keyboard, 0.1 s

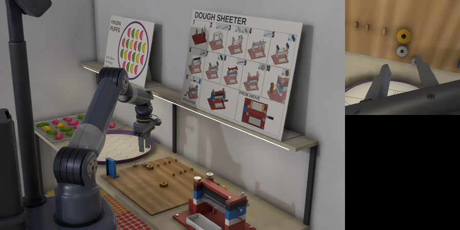R -124 769 1932, 0 100 -1, -43 -1 -90, 44. Base. Camera 1669, 0 31 95, 100 0 0

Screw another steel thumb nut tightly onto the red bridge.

> f8 x3
